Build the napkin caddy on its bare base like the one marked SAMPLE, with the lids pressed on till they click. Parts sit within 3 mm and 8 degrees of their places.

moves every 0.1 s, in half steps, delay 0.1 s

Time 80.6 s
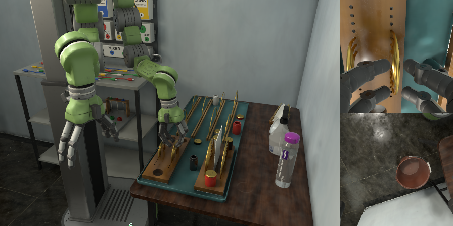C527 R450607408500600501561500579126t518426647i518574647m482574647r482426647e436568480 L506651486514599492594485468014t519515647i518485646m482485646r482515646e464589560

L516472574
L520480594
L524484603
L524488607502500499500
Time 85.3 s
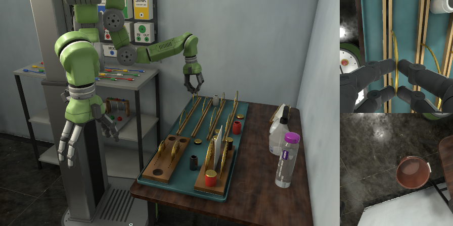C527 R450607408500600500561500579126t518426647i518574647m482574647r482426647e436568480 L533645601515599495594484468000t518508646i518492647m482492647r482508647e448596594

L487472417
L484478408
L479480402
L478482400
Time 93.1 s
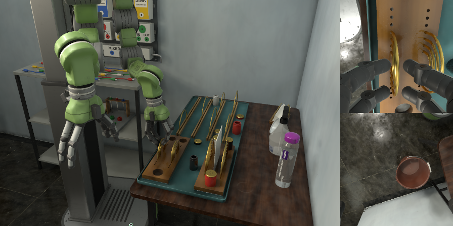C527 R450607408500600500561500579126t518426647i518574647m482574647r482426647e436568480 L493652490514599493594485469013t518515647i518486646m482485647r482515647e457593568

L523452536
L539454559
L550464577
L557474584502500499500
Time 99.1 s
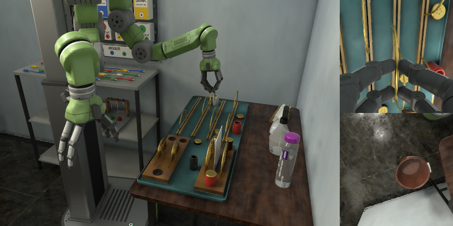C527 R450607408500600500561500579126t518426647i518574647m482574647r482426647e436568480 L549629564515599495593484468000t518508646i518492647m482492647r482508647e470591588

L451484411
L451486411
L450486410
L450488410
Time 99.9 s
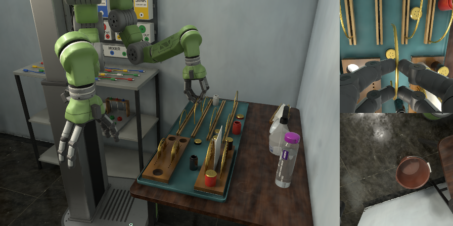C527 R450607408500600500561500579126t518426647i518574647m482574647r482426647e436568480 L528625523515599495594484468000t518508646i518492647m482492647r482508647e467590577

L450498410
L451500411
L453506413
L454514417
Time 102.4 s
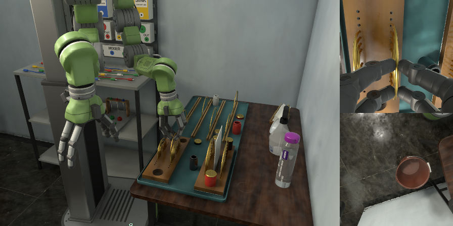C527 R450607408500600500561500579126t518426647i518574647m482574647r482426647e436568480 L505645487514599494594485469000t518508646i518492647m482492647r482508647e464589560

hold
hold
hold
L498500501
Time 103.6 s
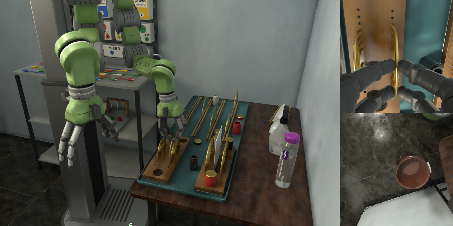C527 R450607408500600500561500579126t518426647i518574647m482574647r482426647e436568480 L505646486514599493594484469000t518508646i518492647m482492647r482508647e463589560

hold
hold
L499498502
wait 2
L499504502
L499510502
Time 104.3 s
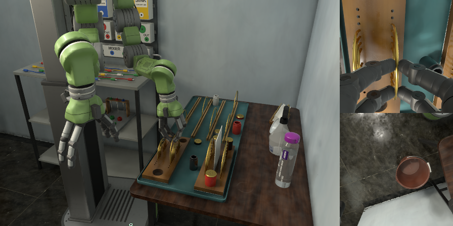C527 R450607408500600500561500579126t518426647i518574647m482574647r482426647e436568480 L505647486514599493594484469000t518508646i518492647m482492647r482508647e463589560

L502512501
L504512499
hold
L499502502
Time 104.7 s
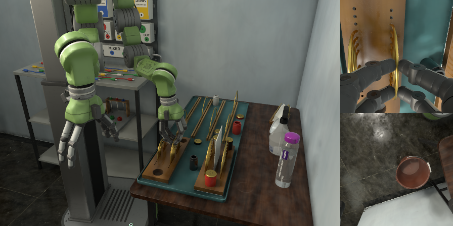C527 R450607408500600500561500579126t518426647i518574647m482574647r482426647e436568480 L506650486514599493594485469000t518508646i518492647m482492647r482508647e464589560

hold
hold
Lt500506500i500494500m500494500r500506500
Lt500511500i500492500m500492500r500508500
Lt500514499i500493499m500493499r500507499
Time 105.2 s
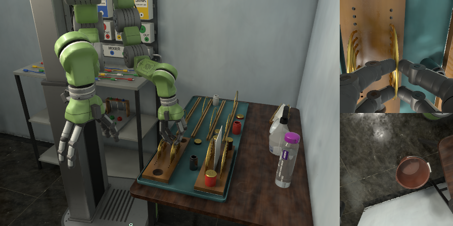C527 R450607408500600500561500579126t518426647i518574647m482574647r482426647e436568480 L506650486514599493594484469002t518509646i518492647m482491647r482509647e464589560

Lt500505500i500495500m500495500r500505500
Lt500498500i500499500m500499500r500501500
Lt500494500r500499500
Lt500496500m500501500
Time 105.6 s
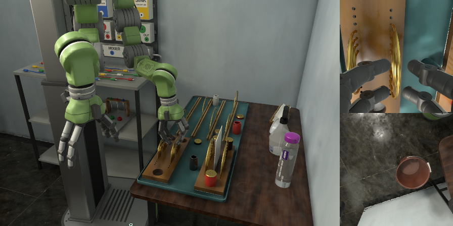C527 R450607408500600500561500579126t518426647i518574647m482574647r482426647e436568480 L506650486514599493594484469018t518519646i518485647m482484646r482516647e464589560

hold
hold
hold
L500482506
L500466515
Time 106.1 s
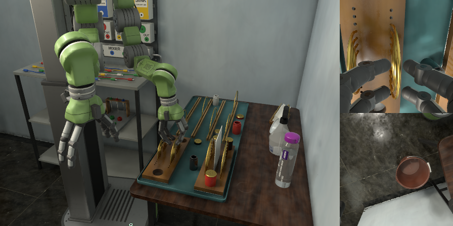C527 R450607408500600500561500579126t518426647i518574647m482574647r482426647e436568480 L506650486514599493594484469014t518515646i518485647m482485646r482515646e464589560

L503464538
L508470565
L512476585
L515484596502500501500
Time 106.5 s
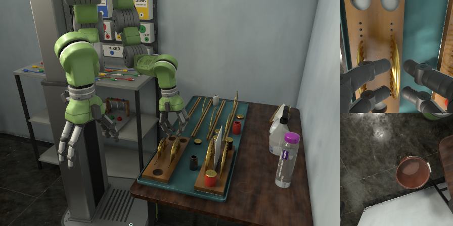C527 R450608408500600501561500579126t518426647i518574647m482574647r482426647e436568480 L507643494514599493594484469014t518515646i518485647m482485646r482515646e462591566

L514490600
L514494600502500499500
L514498600
L514500602
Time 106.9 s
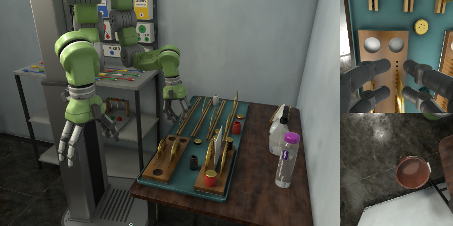C527 R450607408500600501561500579126t518426647i518574647m482574647r482426647e436568480 L510640515514599493594484469014t518515646i518485647m482485646r482515646e457594581

L514504602502500499500
L514508600
L515514598
L513520591
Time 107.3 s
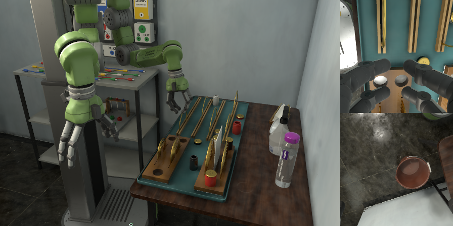C527 R450607408500600501561500579126t518426647i518574647m482574647r482426647e436568480 L513641536515599493594484469014t518515646i518485647m482485646r482515646e449596592

L509528569
L506532543502500499500
L502536521
L500536508502500501500
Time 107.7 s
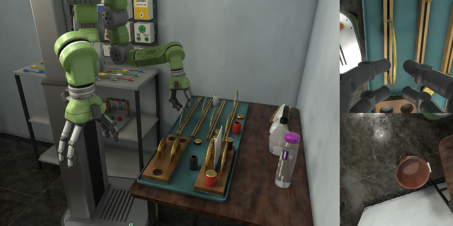C527 R450607408500600500561500579126t518426647i518574647m482574647r482426647e436568480 L516647551515599494594484469014t518515646i518485647m482485646r482515646e443596597

L499522502
hold
hold
hold
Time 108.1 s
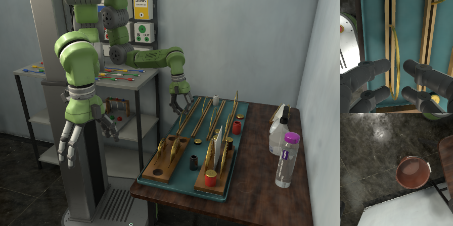C527 R450607408500600500561500579126t518426647i518574647m482574647r482426647e436568480 L516652552514599495594485468014t518515646i518485647m482485646r482515646e442596597

Lt500493500i500507499m500507500r500493500
hold
Li500506500
Li500502500
Lt500498500i500502500
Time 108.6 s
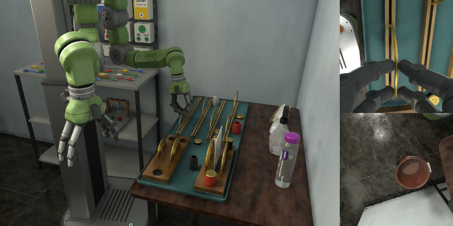C527 R450607408500600500561500579126t518426647i518574647m482574647r482426647e436568480 L516652552515599495594485468002t518509647i518491647m482491647r482509647e442596598

Li500503500m500503500r500498500
Lt500497500i500504499m500504499r500497499
Lt500496500i500505499m500505499r500496499
Li500505498r500495498
Lt500496498i500506497m500505498
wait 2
L500494500
L500486500
L498474499
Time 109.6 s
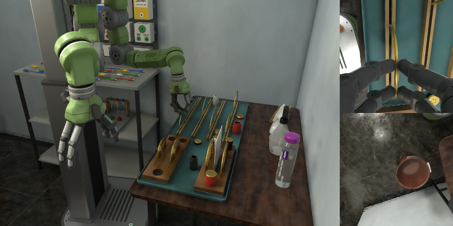C527 R450607408500600500561500579126t518426647i518574647m482574647r482426647e436568480 L516651552514599495594485468000t518508647i518492647m482492647r482508647e442596597

L499464498
L498458485
L498460472
L497464453
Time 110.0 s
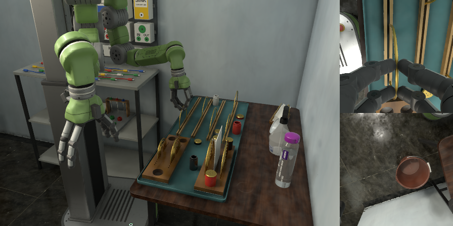C527 R450607408500600500561500579126t518426647i518574647m482574647r482426647e436568480 L515644551515599495594485468000t518508647i518492647m482492647r482508647e444596597

L494472436
L489478417
L486482406
L481488403
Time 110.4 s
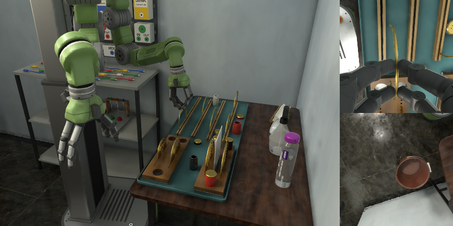C527 R450607408500600500561500579126t518426647i518574647m482574647r482426647e436568480 L514638537515599495594485468000t518508647i518492647m482492647r482508647e451595591

L477492403
L470494404
L463498406
L458504410
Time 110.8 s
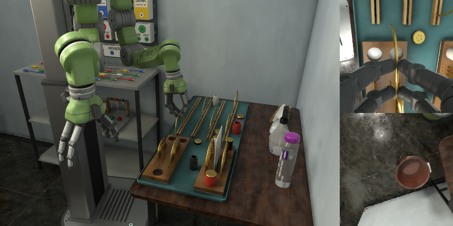C527 R450607408500600500561500579126t518426647i518574647m482574647r482426647e436568480 L510636515515599496594485468000t518508647i518492647m482492647r482508647e458593579

L454508417
L454514430
L458522444
L470526462
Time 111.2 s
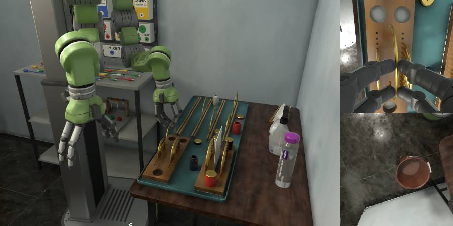C527 R450607408500600500561500579126t518426647i518574647m482574647r482426647e436568480 L500638496515599496594485468000t518508647i518492647m482492647r482508647e460591568

L480526477
L488520490
L494512498
hold
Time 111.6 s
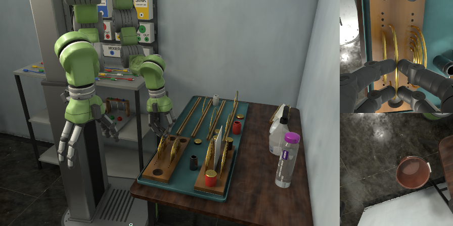C527 R450607408500600500561500579126t518426647i518574647m482574647r482426647e436568480 L496644490515599496594485468000t518508647i518492647m482492647r482508647e459590564

hold
hold
L497500503
L494500505
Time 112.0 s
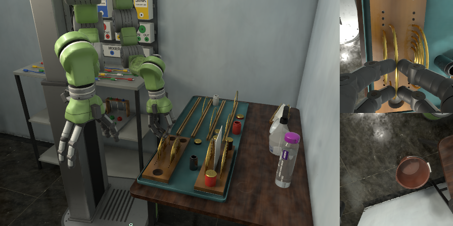C527 R450607408500600500561500579126t518426647i518574647m482574647r482426647e436568480 L495644489514599495594485468000t518508647i518492647m482492647r482508647e459591564

L489500507
L488498507
L489498507
L492500506
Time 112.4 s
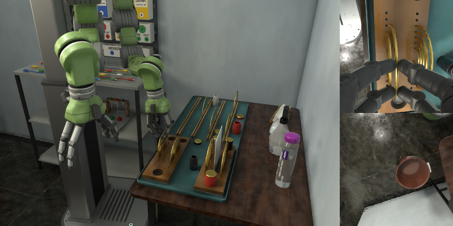C527 R450607408500600500561500579126t518426647i518574647m482574647r482426647e436568480 L494644490515599495594485468000t518508647i518492647m482492647r482508647e458591566

hold
hold
hold
L498500501
L498502501
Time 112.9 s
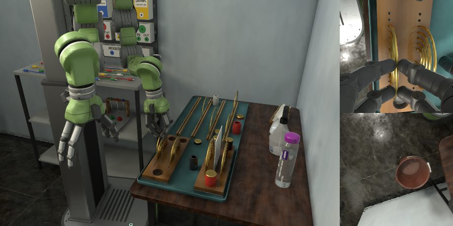C527 R450607408500600500561500579126t518426647i518574647m482574647r482426647e436568480 L493645491515599495594485468000t518508647i518492647m482492647r482508647e458591566

L498504499
L498504499
L498504501
L499504502
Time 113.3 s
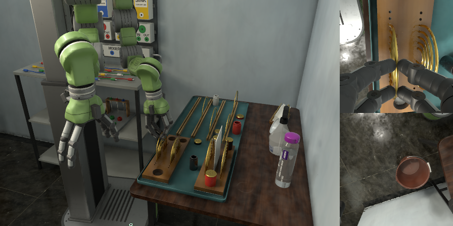C527 R450607408500600500561500579126t518426647i518574647m482574647r482426647e436568480 L492646490514599495594485468000t518508647i518492647m482492647r482508647e458591566

hold
hold
hold
L498504501
L498510501
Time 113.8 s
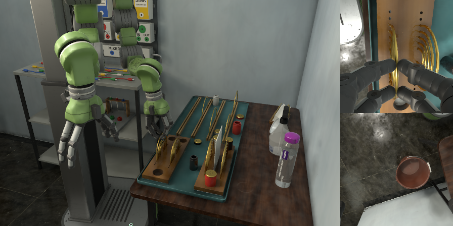C527 R450607408500600500561500579126t518426647i518574647m482574647r482426647e436568480 L493646490515599495594485468000t518508647i518492647m482492647r482508647e458591566

L499512502
L499512502
L499508502
hold
